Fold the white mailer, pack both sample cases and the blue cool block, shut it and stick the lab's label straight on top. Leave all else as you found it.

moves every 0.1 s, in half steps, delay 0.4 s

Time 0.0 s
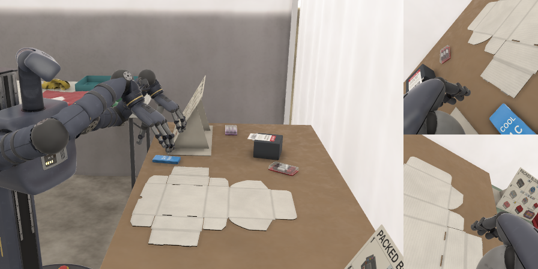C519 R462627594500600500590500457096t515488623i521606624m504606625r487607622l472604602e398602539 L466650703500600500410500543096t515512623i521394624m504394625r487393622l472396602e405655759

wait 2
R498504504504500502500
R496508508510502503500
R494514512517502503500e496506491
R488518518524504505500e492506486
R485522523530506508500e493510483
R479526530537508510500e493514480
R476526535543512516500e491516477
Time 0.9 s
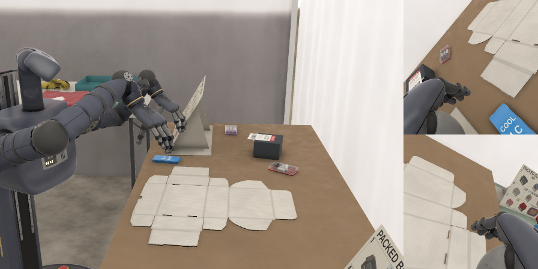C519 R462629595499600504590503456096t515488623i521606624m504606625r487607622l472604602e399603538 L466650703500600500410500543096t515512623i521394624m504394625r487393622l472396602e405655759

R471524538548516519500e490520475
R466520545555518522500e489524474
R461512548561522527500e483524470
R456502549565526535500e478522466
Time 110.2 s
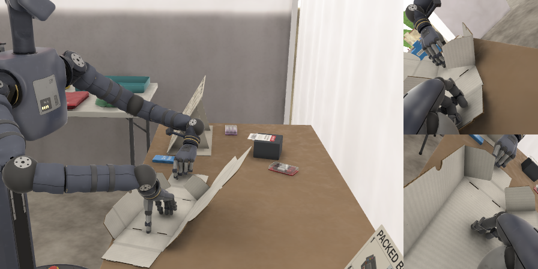C519 R464681569502600501531499595096t516492624i521606624m504610624r487607622l472604602e385621519 L479684650493597477529524593029t516483607i516423607m506456574r490460566l479461560e429633726

Rm500496502
hold
Rm500495502
Rm500494502
hold
Rm500493502
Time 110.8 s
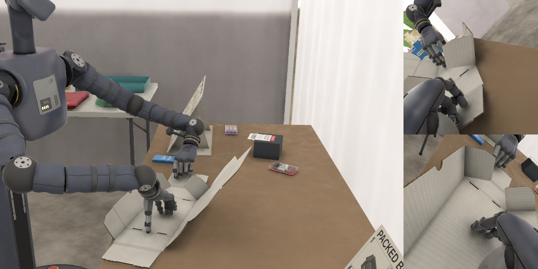C519 R464681569502600501531498595096t516491622i521606624m504610624r487607622l472604602e385622519 L479684650493597477529524593029t516483607i516423607m506456574r490460566l479461560e429633726

Rm500492503
hold
Rm501491503
Rm501491502
Rm501490502
Rm500489502
Rt500502501
Rm500489503
Rm501488503
hold
hold
Rm501488502
hold
Rm501487502
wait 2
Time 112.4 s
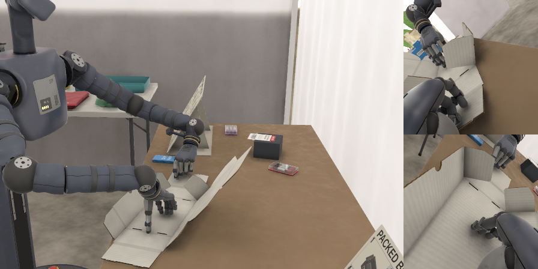C519 R464681569502600502531498595096t516490623i521606624m504608625r487607622l472604602e385622520 L479684650493597477529524593029t516483607i516423607m506456574r490460566l479461560e429633726

Rm501486503
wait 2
L501502494
Rm500485502 L499502488
L497502482500502500500
Rt500503500 L496502478
L496502478
Rt500504501m501484503 L500500483
L499482486494500502500
L498458487484500504500
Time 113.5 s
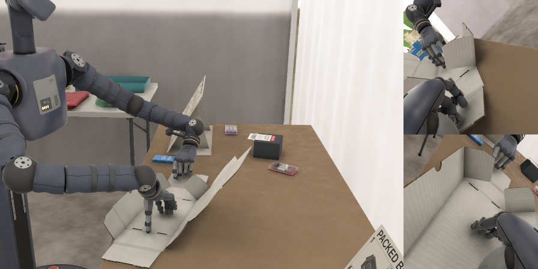C519 R464681569502600502531498595096t515489623i521606624m504608625r487607622l472604602e385622520 L479684649493597477530524592029t516483607i516423607m506456574r490460566l479461560e430634725

L496444484480500507500e498494511
Rm501484502 L495442476482500506500e503492508
L495442469486500505500
L492446464
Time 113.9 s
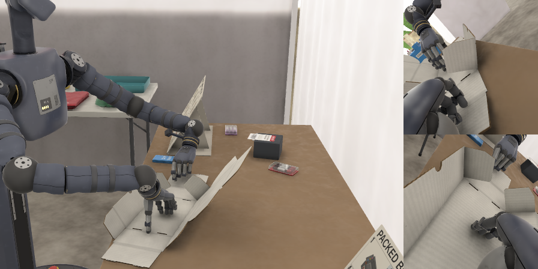C519 R464681569502600502531498595096t516489622i521606624m504607625r487607622l472604602e385622520 L478683645492597475530526592029t516483607i516423607m506456574r490460566l479461560e430634724

Rm501483502 L487450458
Rt499504501 L486452453504500499500
L485456449507500500500
L485462444509500499500
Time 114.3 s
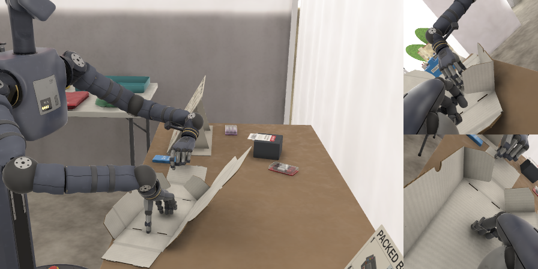C519 R464681569502600502531497595096t515489622i521606624m504607625r487607622l472604602e385622520 L476670640489592463529539588029t516483607i516423607m506456574r490460566l479461560e430633725

L484468440508500497500t500500499
Rt499504500 L482474437508500497500
Rm501483503 L480482435510500497500
L482486434512500496500
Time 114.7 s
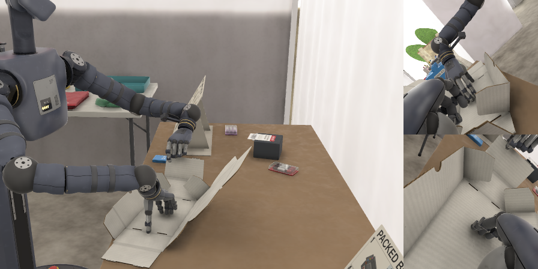C519 R464681569502600502531497595096t515489622i521606624m504607625r487607622l472604602e385622520 L474661633489593464529538588029t516484607i516423607m506456574r490460566l479461560e433631723

L481492432512500496500e524486455
L481498432510500497500
Rm502487502 L481506432510500497500
Rt500501501m502488502 L482512434509500496500
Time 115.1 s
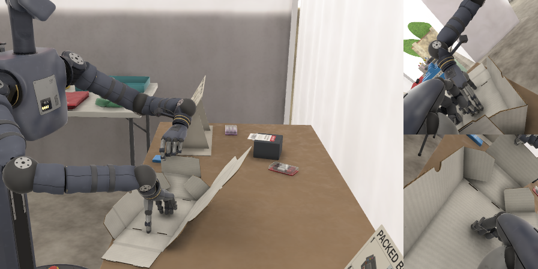C519 R464681569502600502531498595096t515489622i521606624m504607625r487607622l472604602e385622520 L470654621491595470529532590029t516483607i516423607m506456574r490460566l479461560e438629715

Rm502489502 L485514444508500497500
Rm501490502 L490514458
Rm501491502 L504502499502498499500
Rm501492502 L521490549
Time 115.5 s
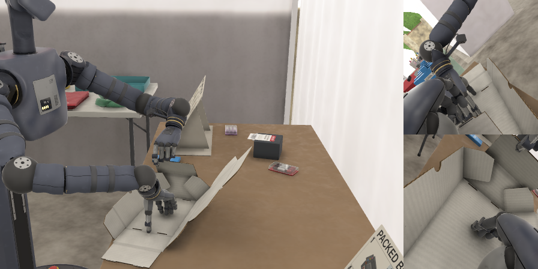C519 R464681569503600502531497595096t515491622i521606624m504603626r487607622l472604602e385622519 L465653605493598479530522593029t516483607i516423607m506456574r490460566l479461560e443627705

L530486582502500499500
Rm501493502 L533490590503500500500t500501500
L533496587503500500500
Rt500501500m501494502 L532500585504500499500e489482560
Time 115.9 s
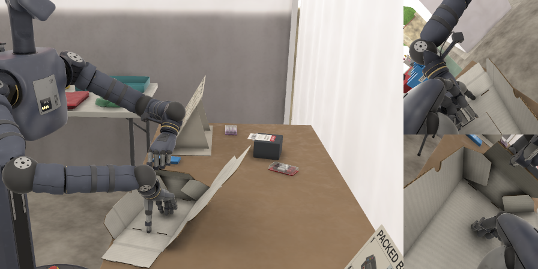C519 R464681569503600502531497595096t515491623i521606624m504603626r487607622l472604602e385622519 L462654598495598483530518594029t516483607i516423607m506456574r490460566l479461560e445627698

Rt500501500m501495502 L531488588507502500500e492472557
Rt500501500 L535466593509500499500
Rm501496502 L531458581509500499500
Rm501496501 L524464561509500499500
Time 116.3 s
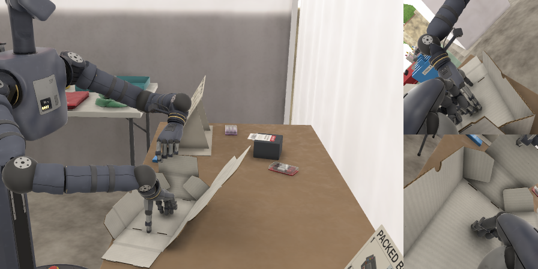C519 R464681569503600502531497595096t515491623i521606624m504603626r487607622l472604602e385622519 L468652617496599484530516594029t516484607i516423607m506456574r490460566l479461560e442625712

Rm501497501 L516480536
L509494513
Rm501497502
Rm501498502
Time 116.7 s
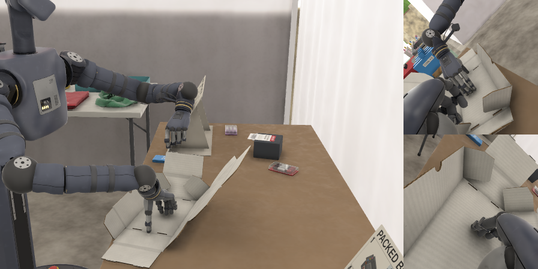C519 R464681569503600502531497595096t515492623i521606624m504604626r487607622l472604602e385622519 L474646636497599489530511595029t516484607i516423607m506456574r490460566l479461560e441618723

hold
hold
Rt501500500m501499501
hold
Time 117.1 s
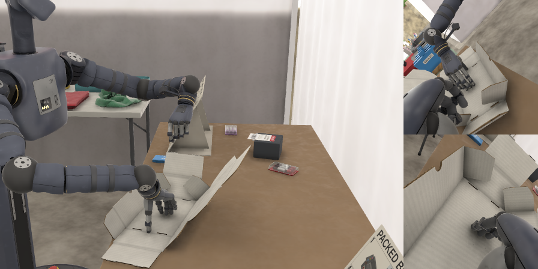C519 R464681569502600501531498595096t515492623i521606624m504604625r487607622l472604602e385622519 L476643641498600491530509595029t516484607i516423607m506456574r490460566l479461560e440616726

hold
Rm501500501
hold
hold
Rt501499500
Rm501501502
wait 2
Rm501501501
hold
Rm500502501
hold
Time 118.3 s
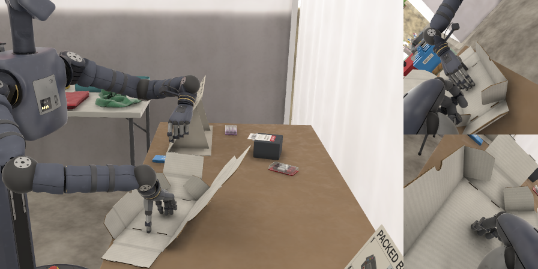C519 R464681569502600501531498595096t516493623i521606624m504605626r487607622l472604602e385622519 L476643641498600492530509595029t516484607i516423607m506456574r490460566l479461560e440616726

Rm500502500
hold
Rm500503500
hold
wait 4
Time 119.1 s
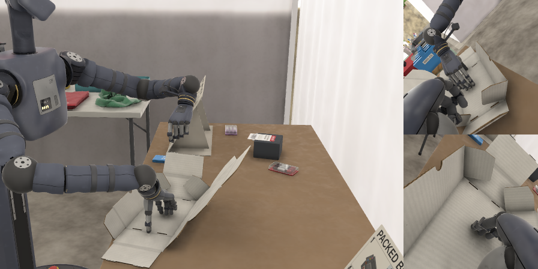C519 R464681568502600501531498595096t515493623i521606624m504606625r487607622l472604602e385621519 L476643641498600492530509595029t516484607i516423607m506456574r490460566l479461560e440616726

Rm501503501
Rm501504501
hold
hold
Rt501499500m500504501
hold
hold
Rm500504500
Rt502498499
hold
Rm500504500
Rm500504500
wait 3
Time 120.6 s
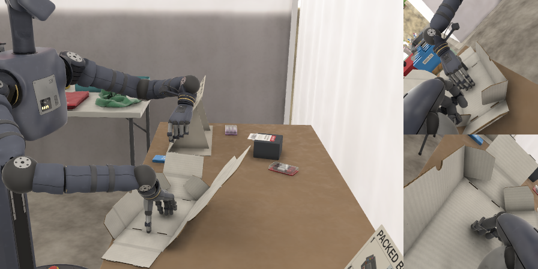C519 R464681568502600501531498595096t516493623i521606624m504606625r487607622l472604602e385621519 L476643641498600492530509595029t516484607i516423607m506456574r490460566l479461560e440616726

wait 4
Lt500500501i500499502
Lt501504508i500493510m499499511r500501505l500500501
Rm499504501 Lt503513515i502483517m498488533r499497526l501502514
Lt499523515i503478514m498459547r497471551l499490538
Lt498523508i504484506m499446538r498444549l493458547
Lt498514502i504493501m500455517r499444528l492438529
Rm500505501 Li503495500m500473503r500463506l494449506
Lt500503499m500487499r500481498l499476495
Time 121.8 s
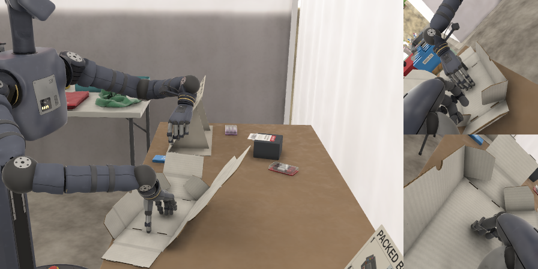C519 R464681568502600501531498595096t516493623i521606624m504606625r487607622l472604602e385621519 L476643641498600492530509595034t517486612i516418614m506457581r490461569l479461560e440616726

Lr500490498l500489495
Lr500494499
hold
Rm500504500 Lt499498501i500501500m500502500r500501500l501500500
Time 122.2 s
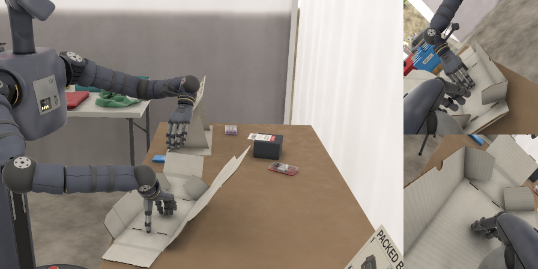C519 R464681568502600501531498595096t516493623i521606624m504606625r487607622l472604602e385622519 L476643641498600492530509595096t516511624i521396625m504400626r488404623l472406608e440616726

L495502489500490500500t499485502i500509501m500510501r500510500l500508504
L483502473500474500500t500483501i500511500m500513500r500512500l500510505
Rm499504499 L468504456500454500500i500509499m500512500r500511500l500510504
L456504443500440500500t500490500i500509499m500512500r500512500l501511503
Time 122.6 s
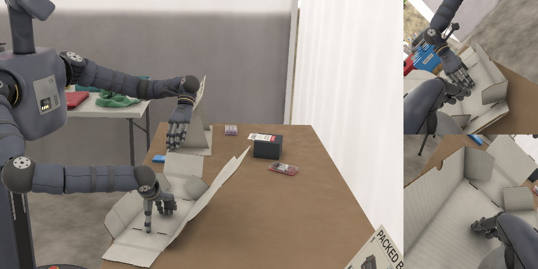C519 R464681568502600502531498595096t516493623i521606624m504606626r487607622l472604602e385622519 L476643641498600492530509595096t516512623i521396625m504394625r488393622l472397603e440616726

Rt502499500 L450506435500432500500t500487500i500512500m500512500r500512500l500511501
L449504433500430500500t500487500i500513500m500512500r500512500l500512500
L448504431498430501500i500511500m500511500r500512500l500504500
L451504432498430501500t500492499i500504500m500502500r500506500l500502500
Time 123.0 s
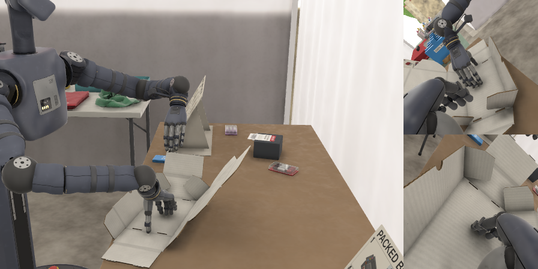C519 R464681568502600501531498595096t516493622i521606624m504606625r487607622l472604602e385622519 L471643634500600492507508599073t515496624i521408625m504407625r488406622l472409608e439617728

Rm500504501 L439518433496430498500t500499500i500503500m500503500l500502500
L419540435493432493500t500494499i500505499m500503499r500502500
L408558438489436488500t501483496i499511498m500508498
L408566441488440487500t500497500i500502500m500501500
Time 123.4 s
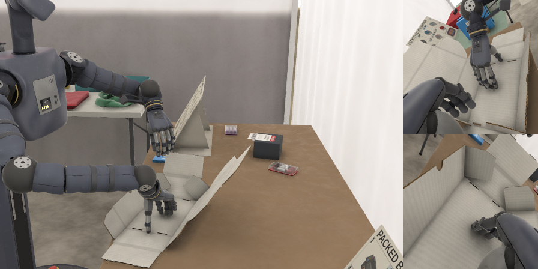C519 R464681568502600501531499595096t516493622i521606624m504607624r487607622l472604602e385621519 L459644620504600493458508590045t515482624i521423625m504422625r488422622l472420609e439621724

L442566453491456491500t500507501i500496501m500499501e457566413
L493564473496478495500m500498501e476532470
Rm500504501 L522550489
Rt503498500 L518524497
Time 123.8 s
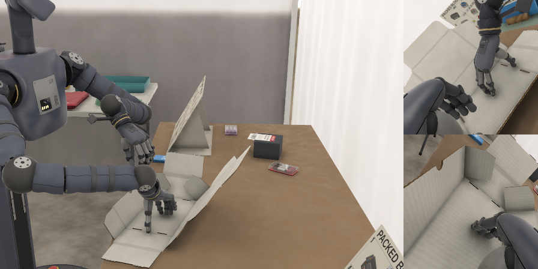C519 R464681568502600501531498595096t516493623i521606624m504607625r487607622l472604602e385621519 L442652607514599490422517560027t516471622i521431624m504427624r488424622l472422609e438635702

hold
L504502499
hold
hold
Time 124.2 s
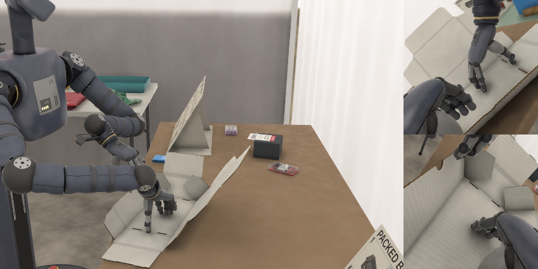C519 R464681568502600501531498595096t516493623i521606624m504607625r487607622l472604602e385622519 L439663601519598490414521547042t515481624i521425625m504425625r488425622l472422609e432644692

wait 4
Rt501499500
Rm500503500
hold
hold
Rt501500500
hold
hold
hold
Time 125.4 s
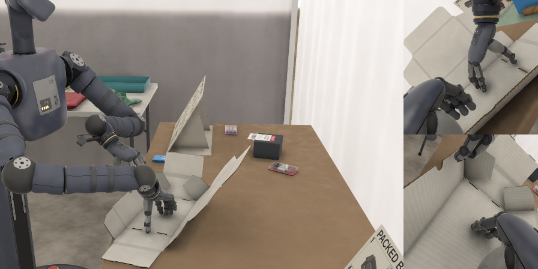C519 R464681568502600501531498595096t517492623i521606624m504607625r487607622l472604602e385622519 L440663601519598490414521547042t515482624i521425625m504425625r488425622l472422609e432644693

hold
Rt500499500
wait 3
Rt500499500
Rt500499500
Rt499500500
Rt499500500 L508510497
Rm500503501 L514520495
L521532495
L525540494
Rm500502501 L524538492
L518528494
L512516496
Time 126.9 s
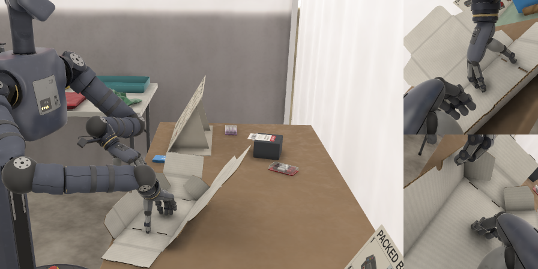C519 R464681568502600501531498595096t517492623i521606624m504607625r487607622l472604602e385622519 L441665601519598490414521547042t515482624i521425625m504425625r488425622l472422609e432645693

hold
hold
hold
hold
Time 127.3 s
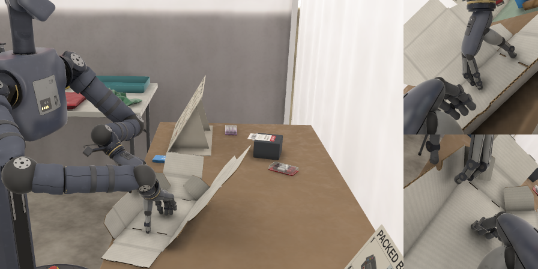C519 R464681568502600501531498595096t517492623i521606624m504607625r487607622l472604602e385622519 L445672600519598490414521547042t515482624i521425625m504425625r488425622l472422609e431646695

hold
hold
L502500499
hold
Rt499500500
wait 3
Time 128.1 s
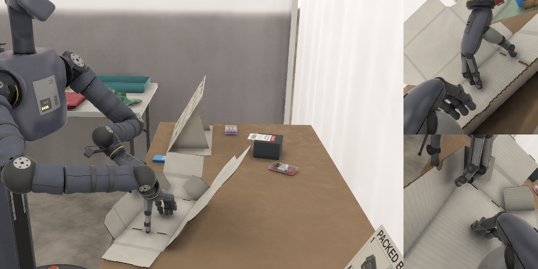C519 R464681568502600501531498595096t517492623i521606624m504607625r487607622l472604602e385622519 L445673600519598490414521547042t515482624i521425625m504425625r488425622l472422609e430646695

hold
Lt500497500i500503500m500503500r500504500l500504500
Lt500495500i500505500m500505500r500505500l500506500
Rm501502501 Lr500505500
Rt498500500 Lt500496500i500505500m500505500r500505500l500505500
Lt500497500i500505500m500505500r500505500l500505500
Lt500497500i500505500m500505500r500505500l500505500
Lt499497500i500505500m500505500r500505500l500505500
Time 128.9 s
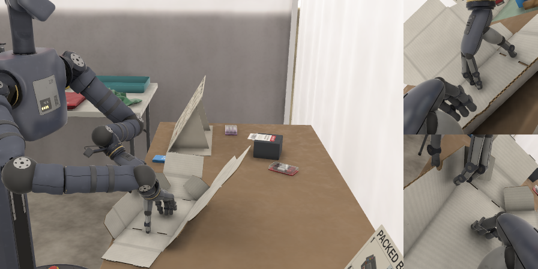C519 R464681568502600501531498595096t516492623i521606624m504607625r487607622l472604602e385622519 L445672600519598490414521547035t515478624i521428625m504428625r488429622l472427609e430646695

Lt499497500i500505500m500505500r500505500l500505500
Lt500497500i500505500m500505500r500505500l500505500
Lt500496500i500505500m500505500r500505500l500505500
Lt500496500i500505500m500505500r500505500l500505500
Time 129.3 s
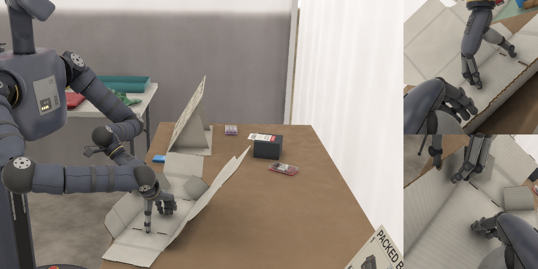C519 R464681568502600501531498595096t516492623i521606624m504606625r487607622l472604602e385622519 L445672600519598490414521547026t516475624i521434625m504434625r488434622l472433609e430646695

Lt500496500i500505500m500505500r500506500l500505500
Lt500496500i500505500m500505500r500506500l501505500
Lt500496500i500500499m500505500r500506500l501505500
Lt500496500m500505500l500504500
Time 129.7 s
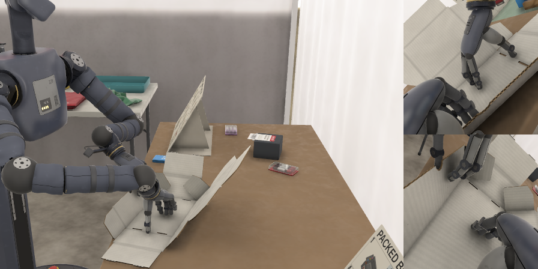C519 R464681568502600501532498595096t516492623i521606624m504606625r487607622l472604602e385622519 L445672600519598490414521547016t515471624i521440625m504440625r488441622l472439609e430646695

Lt500496500i500498500m500504500
Lt500496500m500500499l500501500
Lt500497499m500502499r500501500l500501500
Rt497500500 Lt501487496i500506498m500505498
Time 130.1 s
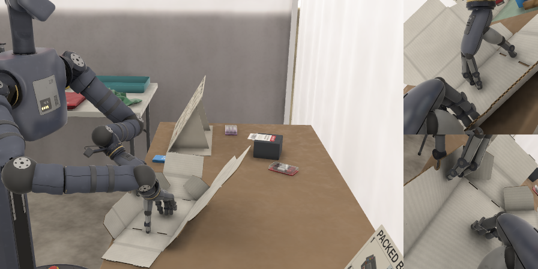C519 R464681568502600501532498595096t516492623i521606624m504607625r487607622l472604602e385622519 L445672600519598490414521547006t515466624i521443625m504446625r488448622l473445609e430646695

Rm501502500 Lt502479491i499511495m500509496
Lt503476489i499513494m501510495
Li499511495m501511494
Lt503478490i500512496m501512494r500502499l500501500
